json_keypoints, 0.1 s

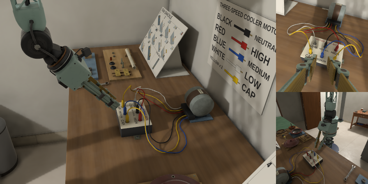R 608 385 123, 61 11 -78, 19 -98 1, 34. Camera 541 -390 651, 18 82 -54, 98 -21 1
{"arm": {"points": [534.3, 371.3, 216.6, 602.8, 410.9, 122.4, 612.8, 358.2, 122.8]}}

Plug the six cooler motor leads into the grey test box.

{"arm": {"points": [508.9, 367.4, 255.4, 573.0, 424.1, 160.1, 589.6, 335.9, 161.1]}}
